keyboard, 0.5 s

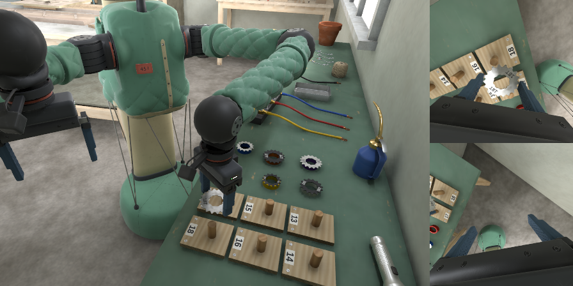R -280 319 391, 0 100 0, -89 0 -46, 110. L 8 465 446, 0 100 2, -58 -1 81, 74. Camera 562, 1 57 82, 100 -1 0

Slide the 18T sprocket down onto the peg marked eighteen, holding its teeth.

L> a6 f17 s28 k1 x6
